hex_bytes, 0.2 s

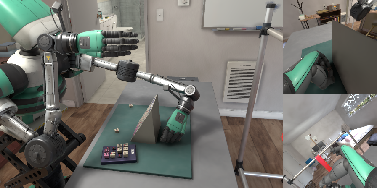R -57 135 686, 84 13 52, 54 -15 -83, 96, tips 15 -12 123, 21 106 124, 4 106 125, -13 107 122, -28 104 102. L 64 559 742, -45 88 13, 25 -1 97, 5, tips 17 -32 107, 18 -60 109, 7 -43 74, -10 -41 66, -22 -39 60. Camera 575, -2 43 90, 100 4 0

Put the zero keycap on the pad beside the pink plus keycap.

800800800800800800000800800800800800800800800800800800800800800800800800800800800800F7C8067E27F18018047F48008017EF8008017E580A7FF7E7
